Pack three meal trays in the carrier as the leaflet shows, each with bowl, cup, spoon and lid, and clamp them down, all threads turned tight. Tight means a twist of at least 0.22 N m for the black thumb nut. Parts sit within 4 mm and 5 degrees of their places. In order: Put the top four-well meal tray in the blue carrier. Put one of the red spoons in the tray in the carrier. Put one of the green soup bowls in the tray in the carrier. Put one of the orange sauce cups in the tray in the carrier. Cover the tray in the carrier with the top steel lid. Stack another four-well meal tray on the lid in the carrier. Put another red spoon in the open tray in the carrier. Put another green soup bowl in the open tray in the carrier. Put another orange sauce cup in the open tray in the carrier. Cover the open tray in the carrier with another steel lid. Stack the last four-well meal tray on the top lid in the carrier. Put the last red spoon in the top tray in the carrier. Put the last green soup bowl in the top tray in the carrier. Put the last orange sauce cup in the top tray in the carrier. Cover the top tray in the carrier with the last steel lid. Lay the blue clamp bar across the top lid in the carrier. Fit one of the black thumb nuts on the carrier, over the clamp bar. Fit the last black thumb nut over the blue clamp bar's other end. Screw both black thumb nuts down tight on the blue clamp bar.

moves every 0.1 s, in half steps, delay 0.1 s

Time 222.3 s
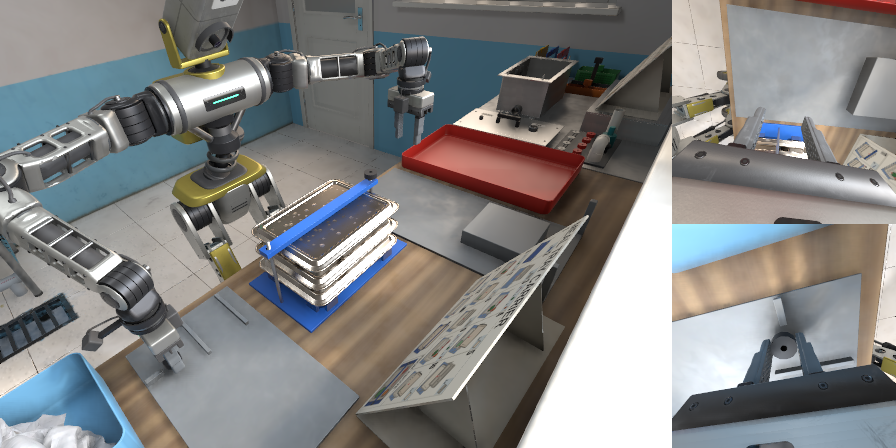C537 R404652352501600500427501568033e345568382 L535605479500600500569500428052e520571547

R541428527500486500500 L480496479500462500500
R559432544500480502500 L480498481500462500500
R570434549500478502500 L480500479500462500500e504488486
R572436551502478500500 L482500480500462500500e503484488
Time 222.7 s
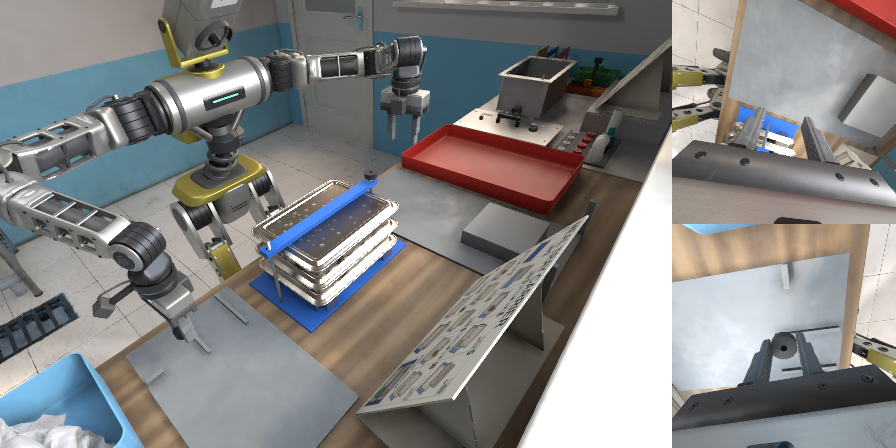C537 R416636360500600499418500558033e349563381 L530604475500600500587501451052e521570543

R572434551502478498500 L482498480500462500500e504490486
R570434551500478500500 L480498479500462500500e504496482
R570434549500480500500e531484496 L480498479500462500500e502498484
R572436551500478500500e561468500 L482496480500462500500
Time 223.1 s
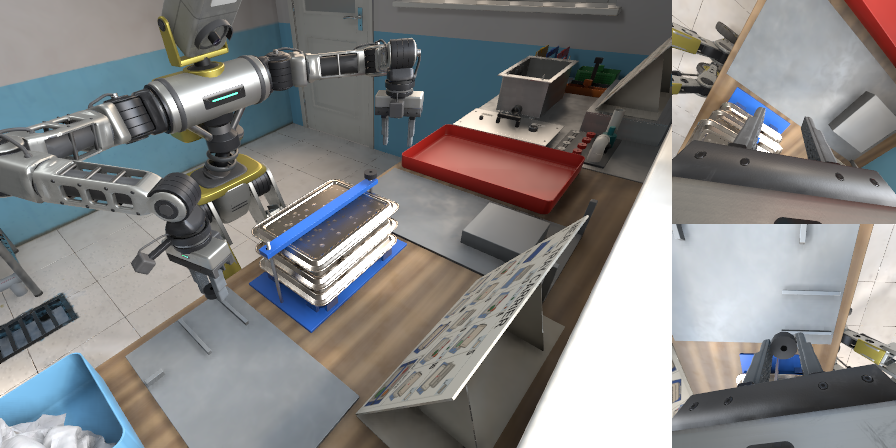C537 R429624370500600500411500545033e357558379 L527604471500600501597500474052e521569541

R570436551500478502500e570458503 L482496480500462500500
R571434547500478500500e566460506 L482496482500462500500
R561444544502480498500 L480496481500462500500
R550456537500484500500 L480494479500462500500e500484486
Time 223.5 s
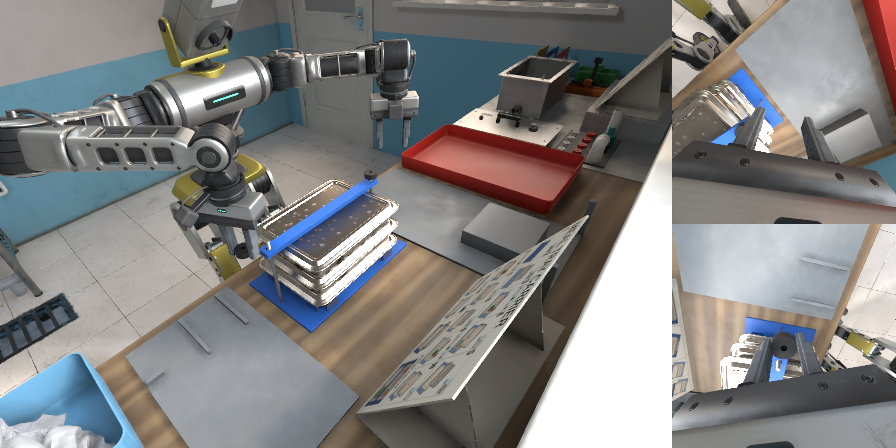C537 R446608382500600500404500528033e374549380 L522603466500600501600500507052e522568535

R535478525500488500500 L482494480498462500500e500478488
R521496513 L482494482500462500500
R509504505500498498500 L480494479500462500500
R502502500 L481494477500462500500
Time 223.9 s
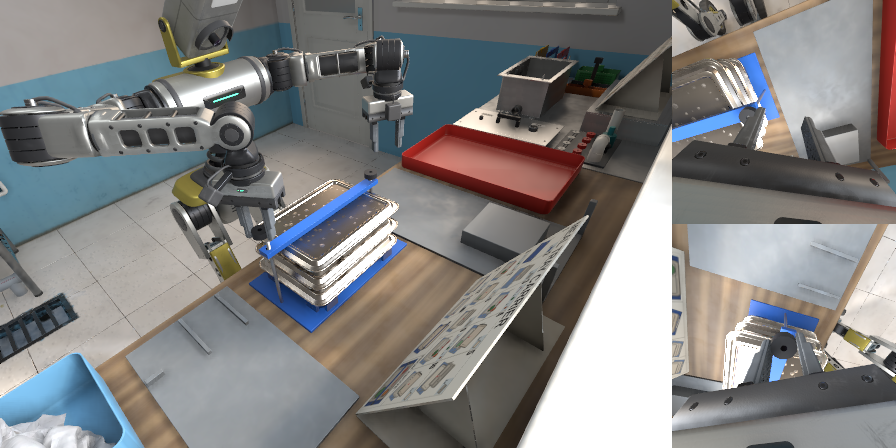C537 R452606386500600500403500523033e379548381 L518602462500600501594500535052e522565531

L482492480500462500500
L482490480500462500500
L480490479500462500500
L480488479500462500500
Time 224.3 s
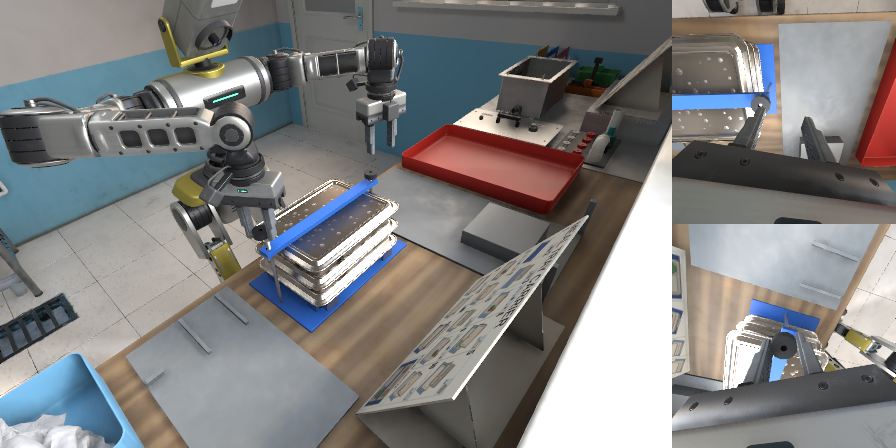C537 R451606386501600500403501523033e379548381 L514600457500600501580499560052e521563526

L482488480498462500500e496482481
L482492482498462500500e496472487
L482498482500462500500e496478485
L482506482500466502500e496490481
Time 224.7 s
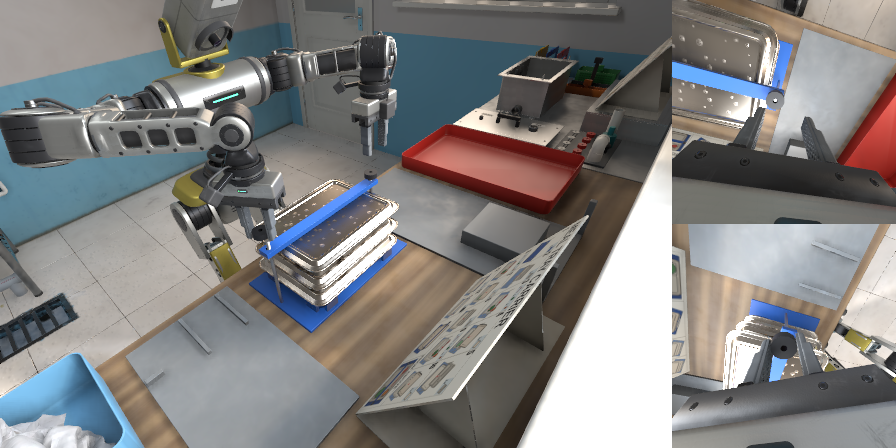C537 R451606386501600500403501523033e379548381 L510598453500600500559500581052e521559522

L488518486500476502500
L495524493500488500500
L498516498500496500500
hold
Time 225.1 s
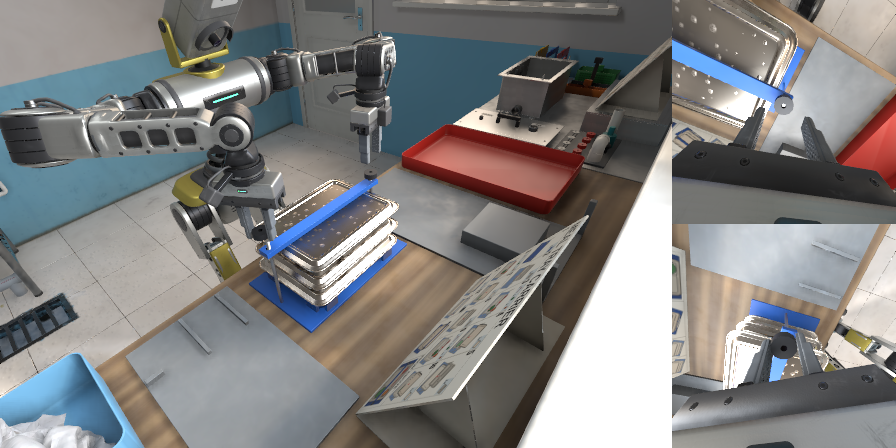C537 R451606386501600500403501523033e379548381 L508602451500600500549500587052e520560521

hold
hold
hold
L500500502
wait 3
Le500490504
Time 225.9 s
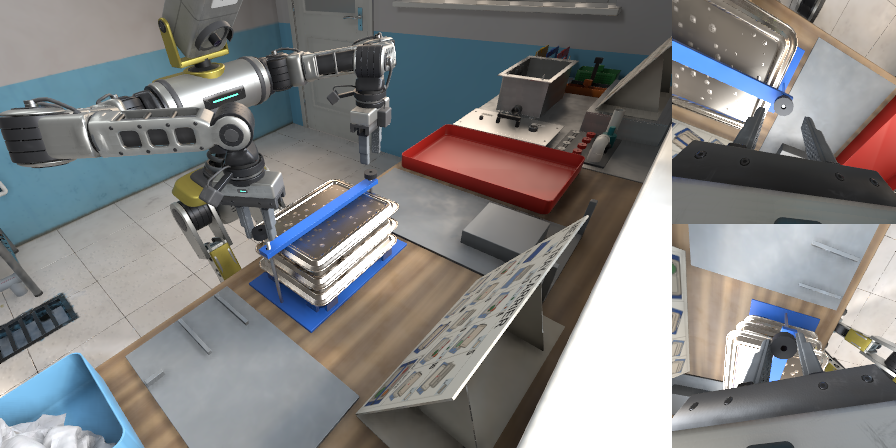C537 R451606386501600500403501523033e379548381 L508602451500600500549500587052e520560521

Le496468503
Le493452509
Le491450509
Le487448504
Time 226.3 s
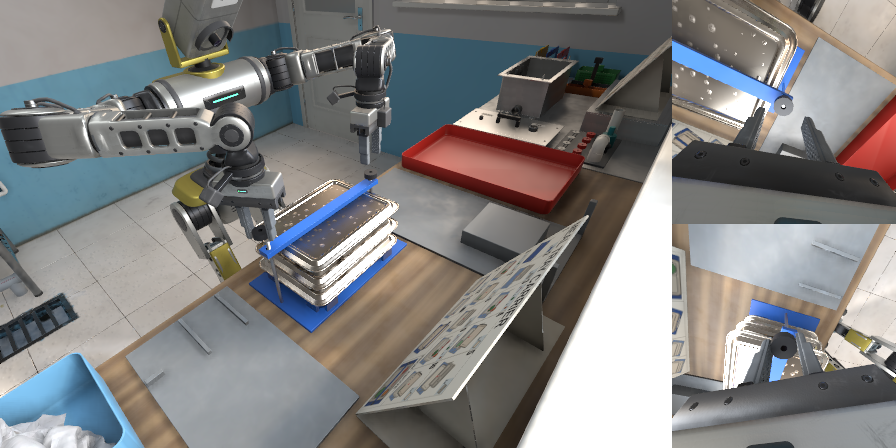C537 R451606386501600500403501523033e379548381 L508602451500600500549500587052e519551522

Le485450504
L500498500e484452502
Le482452500
Le480452498
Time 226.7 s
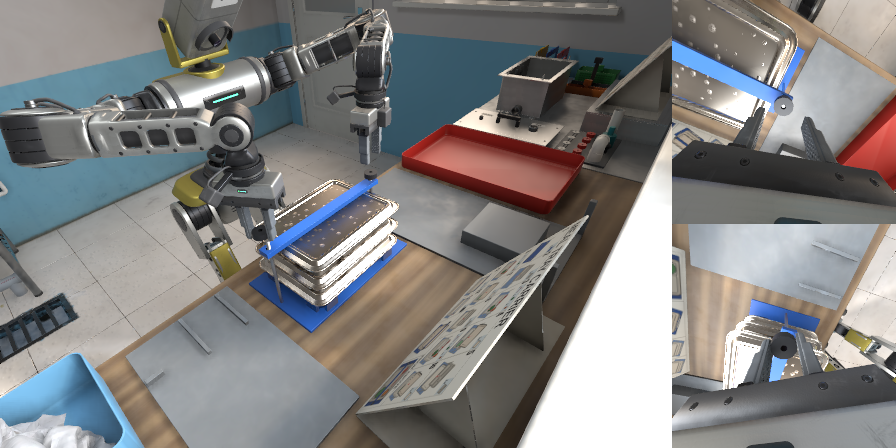C537 R451606386501600500403501523033e379548381 L508602451500600500549500587052e517543523

Le484464498
hold
hold
R501508508500498502500 L500510500
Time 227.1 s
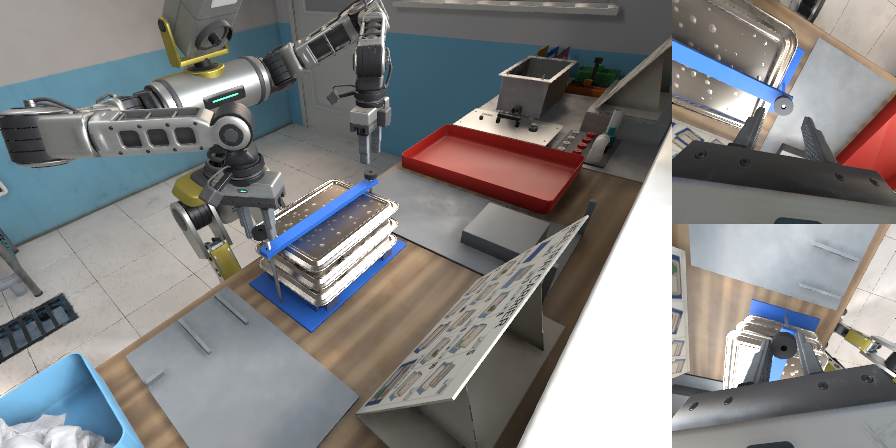C537 R451606386501600500403501523033e379548381 L508602451500600500549500587052e513536522

R502518516 L500520500
R503526521500498500500 L500532500
R501528520500496500500 L500540498
R500526512 L502542500
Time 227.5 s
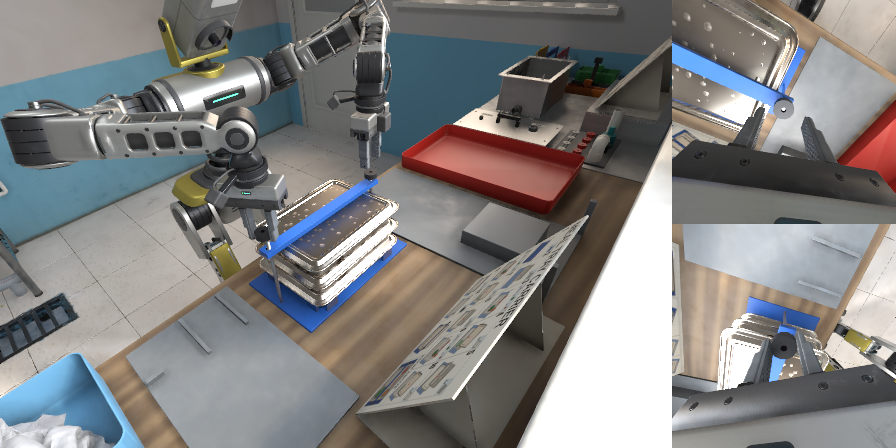C537 R452609388500600500402500522033e380549381 L508606451499600500549500587052e514538522

R501524504 L500538500
R500520500 L500530500e500504496
R498518500 L498522500e500504496
L500512500e500502498
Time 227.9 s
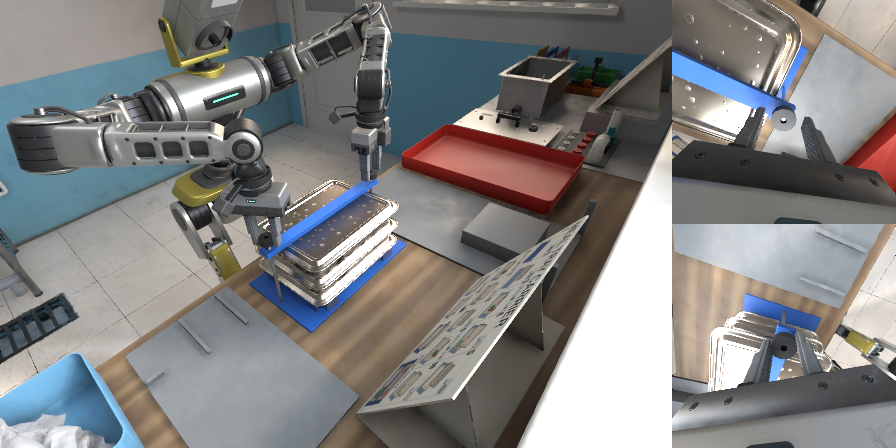C537 R452614390500600500402500520033e381551381 L508614451499600500549500587052e515541520

hold
L500500500
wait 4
L498500500
hold
hold
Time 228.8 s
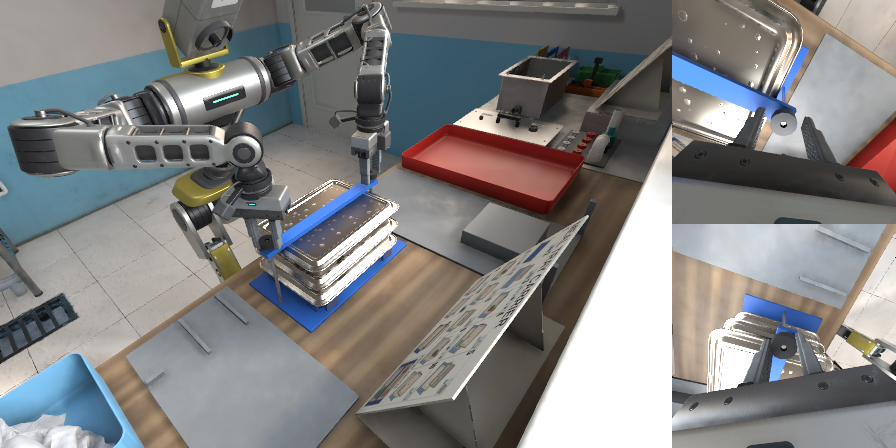C537 R452616390500600500402500520033e381551380 L508616451500600500549500587052e515541520

hold
L500498500500498498460
L500498500500498498460
L500500500500500500460
L500500500500502500490
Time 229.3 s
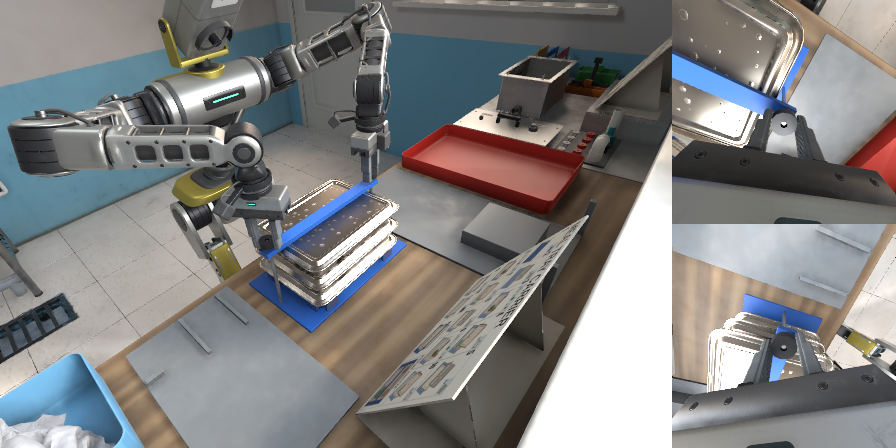C537 R452616390500600500402500520033e381551381 L508616451500600500549500587031e515541520

R498500500502524500500 L500500500500526500490
R498502500502568500500e502492502 L500500500500568500490
R498500500500600502500 L500500500500598500500
R498500500500610502500 L500500500500610500500
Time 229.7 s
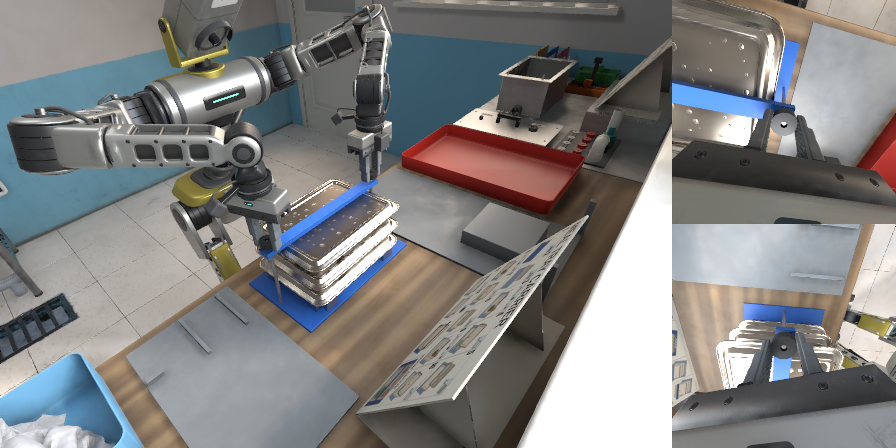C537 R452616390500600500419500559033e381550381 L508616451500600500581500558031e516543521

R498500500500610500500e501486504 L500500500500612500500e506514503
R498500502500608500500 L498500500500610500500
R498500502500610502500 L498500500500610500500e504512502
R498500502500610500500 L498500500500610500500
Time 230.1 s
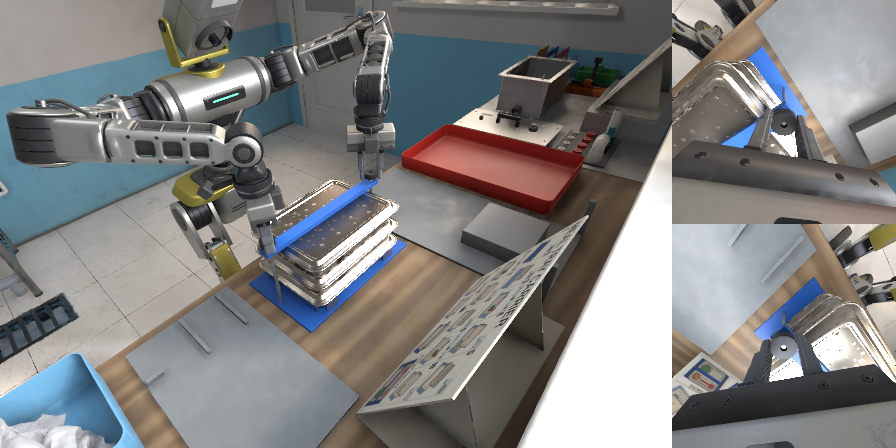C537 R452616390500600500478500598033e381548381 L508616451500600500599500489031e517546521

R498500502500610500500e501484504 L500500500500610500500e504512500
R498500502500610500500 L498500500500612500500
R498500502500610500500 L498500500500612500500
R498500502502608500500e503484506 L498500500500610500500e502508500
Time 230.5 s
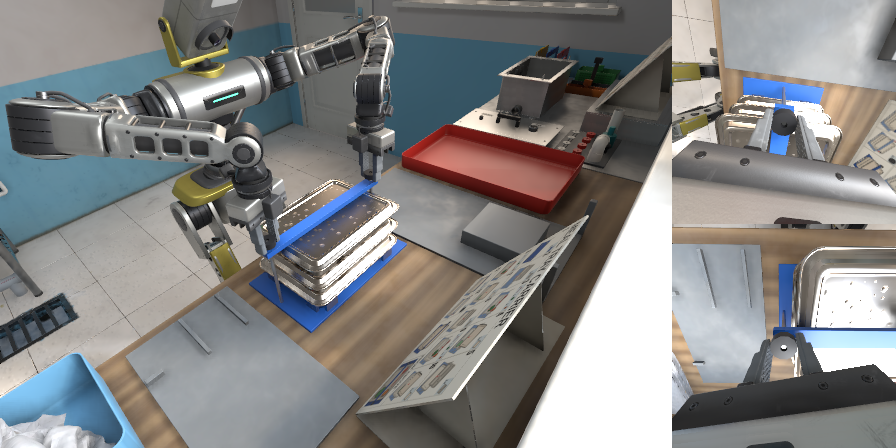C537 R452616390500600499565500576033e382545383 L508616451500600500550500413031e519550522

R498500502502608500500 L498500500500610500500
R498500504500610500500 L498500500500612500500
R498500504500610500500 L498500500500612500500e502508500
R500500504502610500500 L498500500500610500500
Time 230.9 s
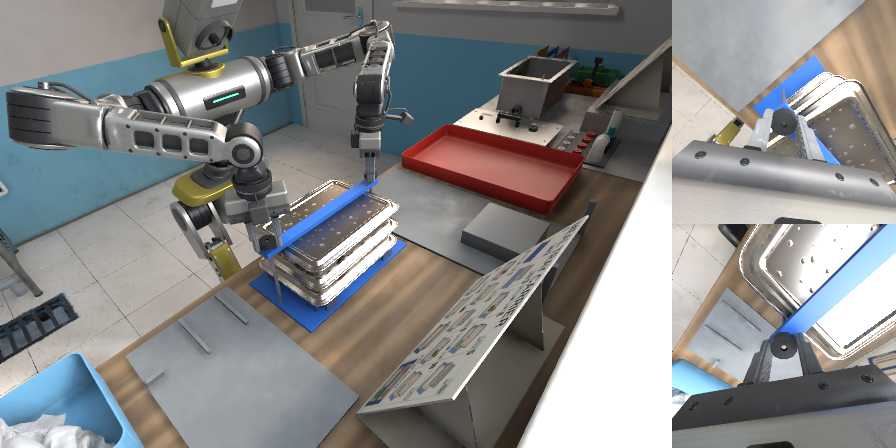C537 R452616390500600499600500504033e383541384 L508616451500600500470500405031e519552522

R500500504502610500500e507480511 L498500500500610500500
R500500504500608500500e503492504 L498500500500610500500
R500500504500608500500 L498500500500612500500
R500500502500610500500 L498500500500612500500e502506502
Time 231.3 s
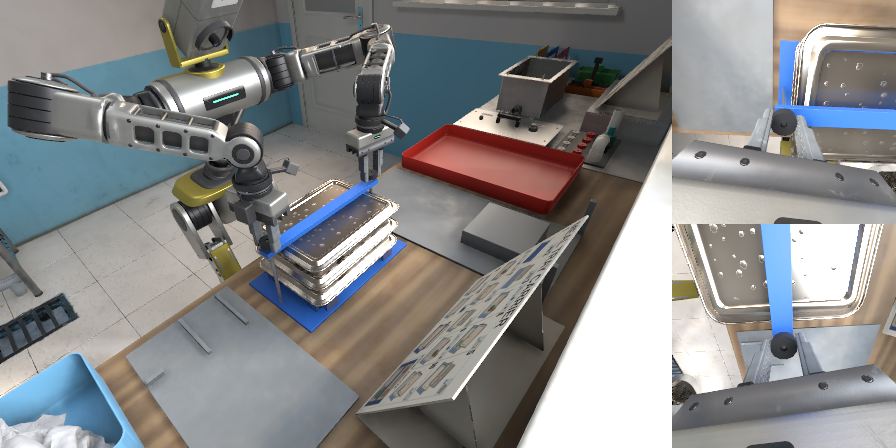C537 R452616390500600500571500430033e383539385 L508616451500600500409500458031e520554522

R500500502500586500500 L500500500500586500500
R500500502500542500500 L498500500500542500500
hold
hold
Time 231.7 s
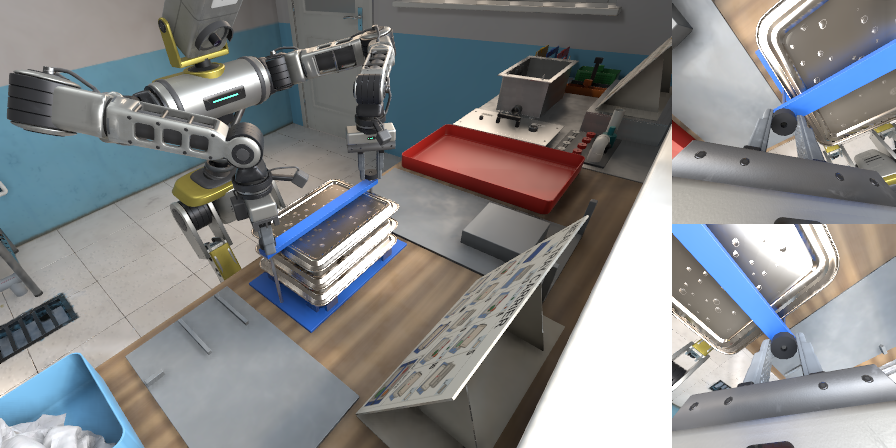C537 R452616390499600500539500408033e384537386 L508616451500600500400500496031e520555522

R500500502500498500511 L500498500500500500513
hold
L500500500
hold
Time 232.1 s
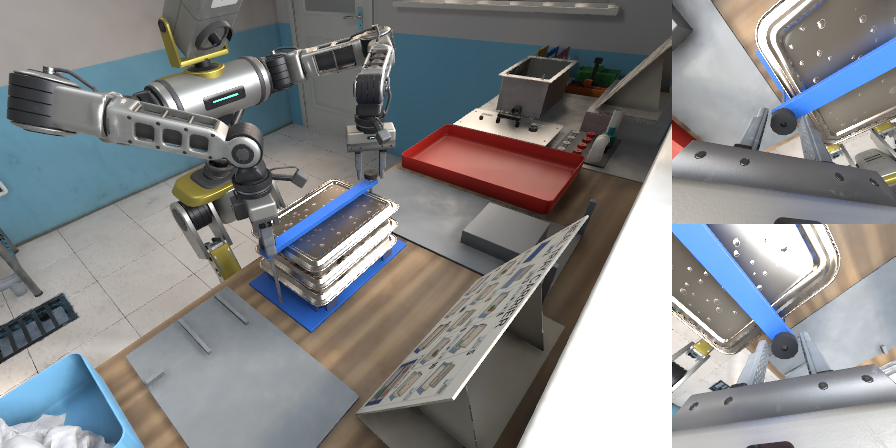C537 R452616390499600500539500408044e384537386 L508616451500600500400500496044e520555522

R500500500500492500500 L500502500500492500500
R500500500500454500500 L500500502500452500500
R500500500500414500500 L500500502500412500500e498490502
R500500500500394500500 L500500500500394500500
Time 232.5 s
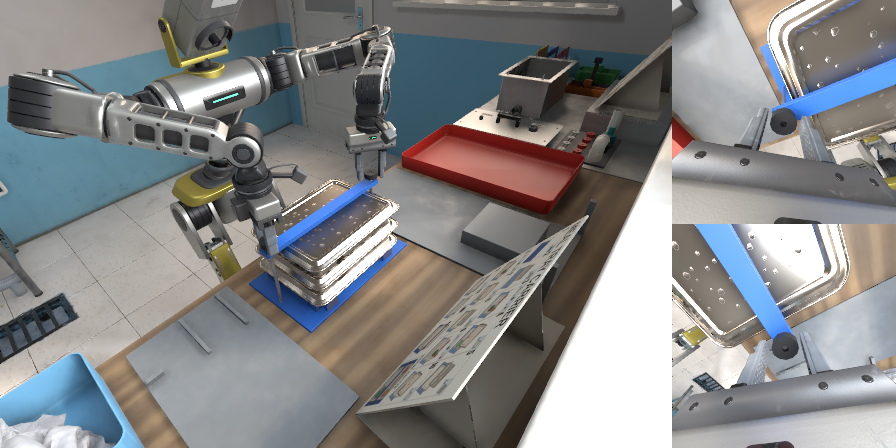C537 R452616390500600500568500426044e383539385 L508616451500600500407500463044e520554522

R500500500502390500500 L500498498500390500500
R500500498502390500500 L500500500500388500500e498488500
R500500500500390500500 L500500500500388500500
R500498500500388498500 L500500500500390500500
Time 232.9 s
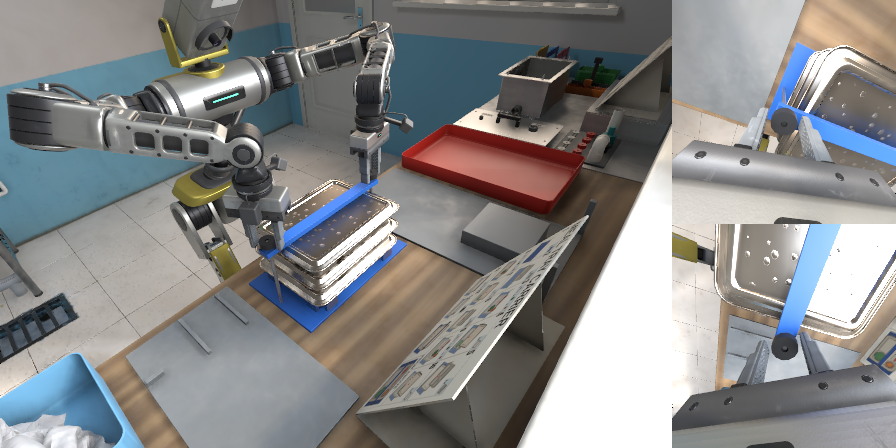C537 R452616390499600500599501489044e383542384 L508616451500600500455500410044e519552522

R500500500500388500500 L500500500500390500500e496488500
R500500498500390500500 L500500500500390500500
R500500500500390500500e499512496 L500500500500390500500
R500500500500390500500 L500500500500390500500
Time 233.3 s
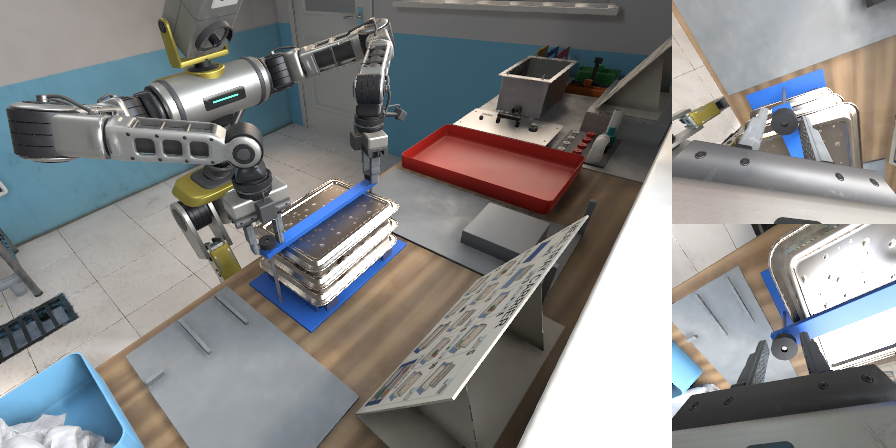C537 R452616390500600500567500574044e382547382 L508616451500600500545500411044e518550522

R500502500500390500500 L500500500500390500500e494482497
R500500500502390500500 L500500500500388500500
R500500500500390500500e498506498 L500498500500388500500
R502500500500390500500 L500500500500390500500
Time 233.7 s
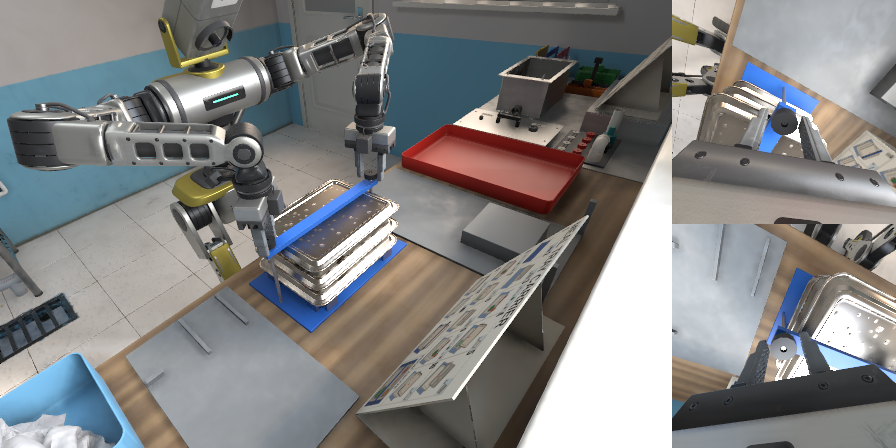C537 R452616390499600500501500600044e381549381 L508616451500600500593500464044e518547521

R500500500500390500500 L500500500500390500500e494486497
R500500500502390500500 L500500500500390502500
R500500500502388500500 L500500500500390500500e494484497
R502500500500388500500 L500500500500390500500
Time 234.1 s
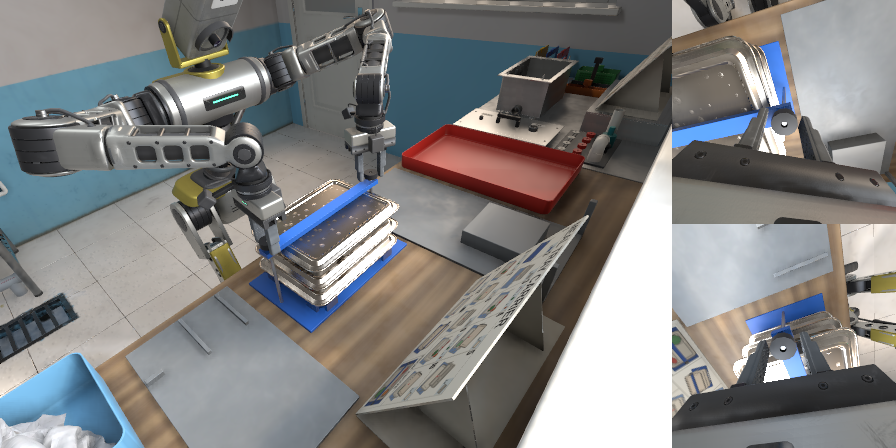C537 R452616390500600500427499568044e381551381 L508616451500600500590500544044e517545521

R500500500500390500500e498504498 L500500500500390500500e492482497
R500500500500390500500 L500500500500388500500
R500500500500390500500 L500500500500388500500
R500500500500390500500 L500500500500390500500e490480497
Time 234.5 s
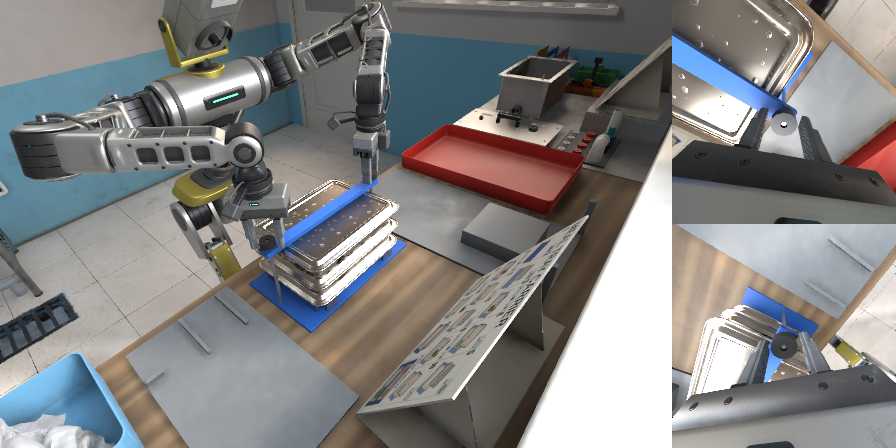C537 R452616390500600500402500482044e381554380 L508616451500600500517500599044e515540520

R500500500500390500500 L500500500498390500500e494488499
R498500500500390500500 L500498500498390500500
R500500500502390500500e498502500 L500500500500390500500
R500500500502390500500 L500500500500390500500
